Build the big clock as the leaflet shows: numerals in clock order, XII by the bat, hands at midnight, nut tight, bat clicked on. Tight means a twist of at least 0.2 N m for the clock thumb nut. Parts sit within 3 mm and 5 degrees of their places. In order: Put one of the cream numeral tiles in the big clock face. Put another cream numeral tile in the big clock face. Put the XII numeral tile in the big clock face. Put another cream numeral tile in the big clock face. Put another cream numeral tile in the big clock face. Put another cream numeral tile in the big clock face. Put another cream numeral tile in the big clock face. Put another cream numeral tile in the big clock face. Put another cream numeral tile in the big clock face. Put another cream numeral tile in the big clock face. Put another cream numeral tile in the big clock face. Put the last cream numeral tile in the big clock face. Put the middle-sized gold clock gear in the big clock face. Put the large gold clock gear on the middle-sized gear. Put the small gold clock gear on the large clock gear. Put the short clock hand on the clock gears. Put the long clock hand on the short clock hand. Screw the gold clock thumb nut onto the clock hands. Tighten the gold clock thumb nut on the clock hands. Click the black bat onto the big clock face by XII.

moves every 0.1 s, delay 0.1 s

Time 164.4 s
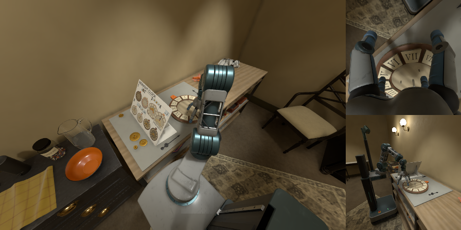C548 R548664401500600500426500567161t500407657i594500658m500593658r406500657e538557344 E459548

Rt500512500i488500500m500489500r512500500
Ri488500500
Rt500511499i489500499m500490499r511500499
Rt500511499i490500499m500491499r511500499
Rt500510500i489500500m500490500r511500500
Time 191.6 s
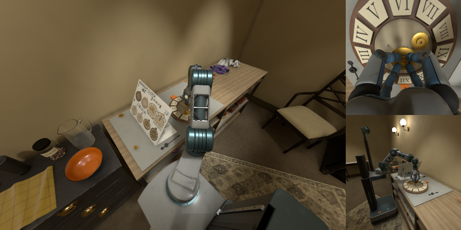C548 R535663436500600500401500512023t500480657i520500657m500521657r479500657e531573368 E459548

Ri488501494m499487494r513501494
Ri488501494m499487494r513501494
Ri488501495m499487495r513501495
R500503500i488501495m499487495r513501495
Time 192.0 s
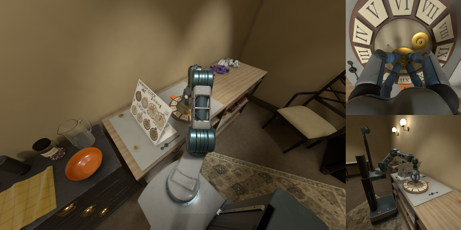C548 R535663436500600500401500512023t500480657i520500657m500521657r479500657e531573368 E459548

R501507499i488501494m499487494r513501494
R501513499i488501494m499487494r513501494
R500517500i488501494m499487494r513501494
R500520500i488501495m499487494r513501494
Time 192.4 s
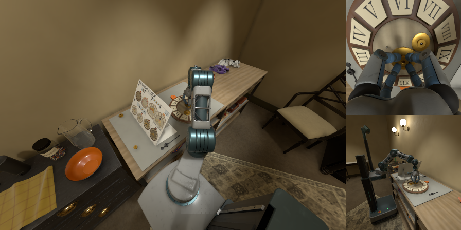C548 R535666435500600500401500512023t500480657i520500657m500521658r479500658e532574369 E459548

R500522500i488501495m499487494r513501494
R500518500i488501495m499487494r513501494
R500512500i488501494m499487494r513501494
R500506500i488501494m499487494r513501494
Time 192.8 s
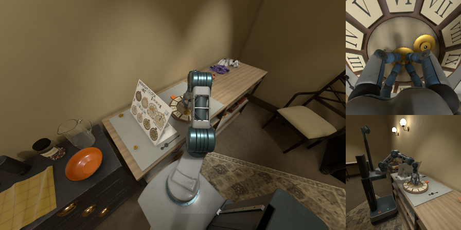C548 R535674435500600500401500512023t500480657i521500657m500521658r479500658e532577371 E459548

Ri488501494m499487494r513501494
Ri488502494m499487494r513502494
Ri488502494m499487494r513502494
Ri488502494m499487494r513502494
Rt500505498i491501496m499490496r510501496
Rt500502500i497500499m500497499r503500499
Rt500499500i501500500m500501500r499500500
Rt500497500i503500500m500503500r497500500
Rt500495500i505500500m500505500r495500500
Rt500496500
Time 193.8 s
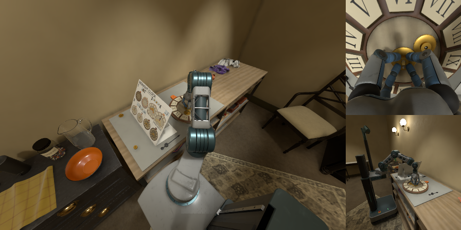C548 R535675436500600500401500512026t500478657i522500658m500523658r477500658e532577372 E459548

Rm500504500r496500500
Ri502500500m500503500r497500500
R500501500t500501500i501500500m500502500r498500500
R499495500m500501500r499500500
R498487500i499500500m500499500
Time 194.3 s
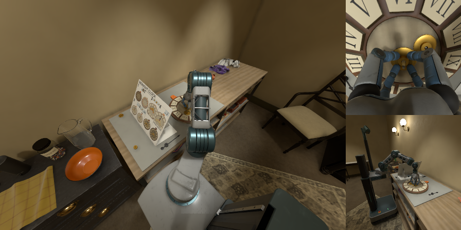C548 R535675436500600500401500512034t500474657i526500657m500527658r473500657e532578372 E459548

R491478498i499500500m500499500r501500500
R482472497t500499500
R469465496
R459461495500501500500
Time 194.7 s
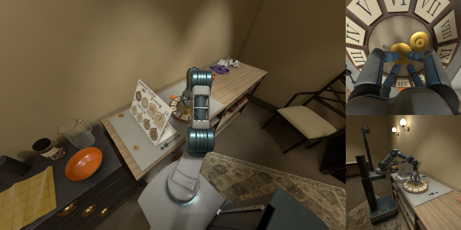C548 R531666435500600500401500512033t500475657i526500657m500527658r473500658e529573369 E459548

R454459493501501500500
R452458492502501501500i501500500
R452457493503501501500
R452457493504501501500
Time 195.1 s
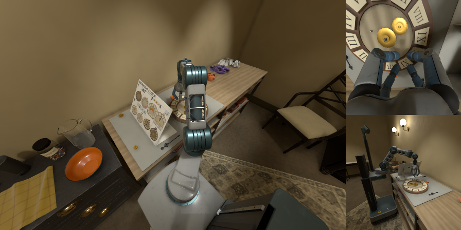C548 R513649433499600502401499513033t500474657i525500657m500526658r474500657e521565362 E459548

R452458492505501502500
R453458492505501503500
R453457493505500503500
R452457493505500503500
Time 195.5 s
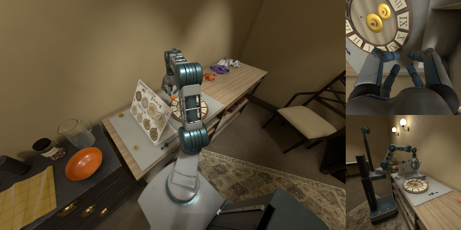C548 R496633430498600509401496515034t500474657i526500657m500526658r474500657e513559354 E459548

R452456493505501504500
R452456493505501505500
R448464492504501505500e483501499
R442476491503500505500e479504503
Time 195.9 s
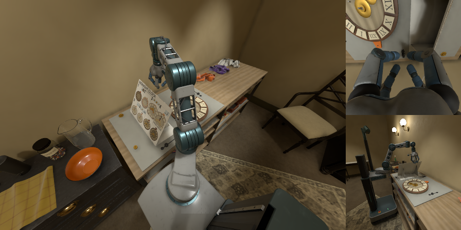C548 R473611428492598517402489515034t500474657i526500657m500526658r474500657e505557350 E459548

R438493490501500504500e472506505
R437508490500501503500e468508506
R442528491498501501500
R450543493497501500500
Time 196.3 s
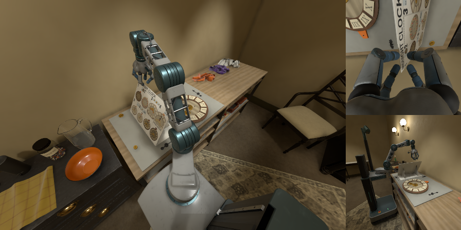C548 R448606424487597520403484516033t500474657i526500657m500526658r474500657e494559351 E459548

R455551495496501499500
R456551495495501498500
R457550494495500497500
R456550494495500497500
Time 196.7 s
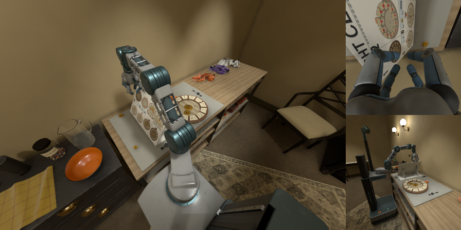C548 R428625421489598514403487518033t500474657i526500657m500526658r474500657e480566356 E459548

R456550494496501497500
R456550494496501497500
R456549494497501498500
R457548495498501498500
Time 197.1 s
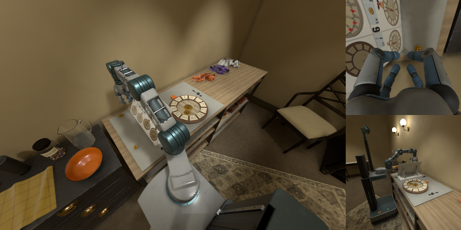C548 R409645419494600507402493520033t500474657i526500657m500526658r474500657e462579361 E459548

R462544495499501498500
R467539495499500499500
R477530497
R486523499
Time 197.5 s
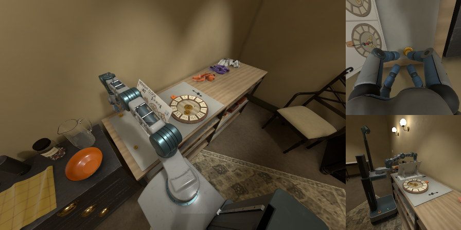C548 R394663416497600503402497521033t500474657i526500657m500526658r474500657e446597363 E459548

R493513500
hold
hold
hold
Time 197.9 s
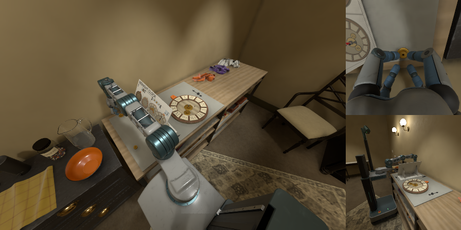C548 R389669416497600503402496521033t500474657i526500657m500526658r474500657e442604362 E459548

hold
R501514499500497499500
R501525499499493499500
R500526499
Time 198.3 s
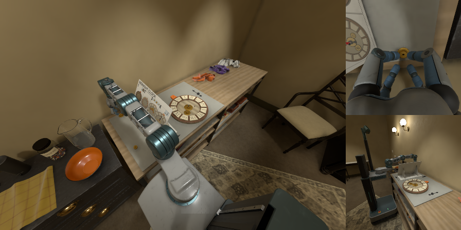C548 R390671416497600503402497519033t500474657i526500657m500526658r474500657e442604362 E459548

R500518500500498500500t500506500i494500500m500494500r506500500
R501510499t500501499i498500499m500497499r502500499
Rt500504498i493500497m500492497r507500497
Rt500504500i495500500m500495500r505500500
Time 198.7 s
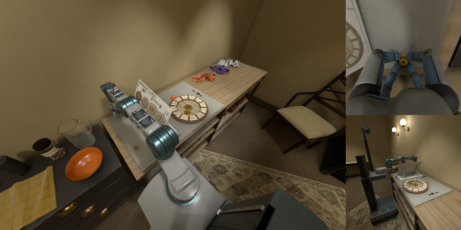C548 R390679416498600502401497514027t500478657i523500657m500523658r477500657e441607363 E459548

Rt500503501i497500501m500497501r503500501
Rt500502501i503500501m500503501r497500501
Rt500500499i499500499m500498499r502500499
Rt500503498i494500497m500492496r507500496
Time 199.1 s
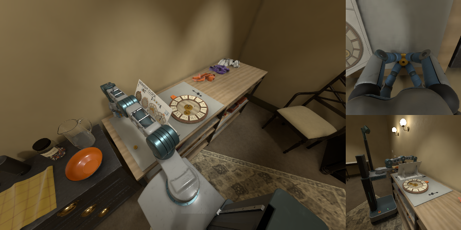C548 R390679416498600503401497515023t500480657i521500657m500521658r479500657e442607363 E459548

Rt500506497i489500495m500488495r512500495
Rt500506497r510500495
Rr509500496
hold
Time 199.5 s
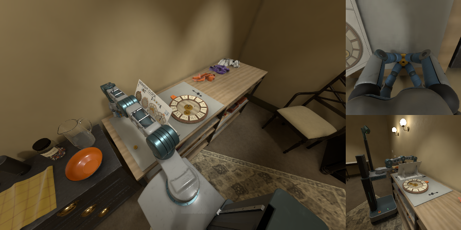C548 R390679416498600503401497515019t500481656i519500656m500519657r481500656e442607363 E459548

R500499500
R500494501
R501487501
R508478501e510482502
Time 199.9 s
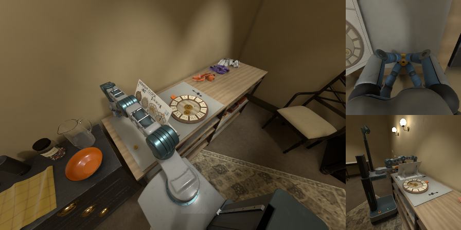C548 R390677416498600503401497515019t500481656i519500656m500519657r481500656e442607363 E459548

R517469502
R529461504501500501500
R536456505501500502500
R541452505502500502500
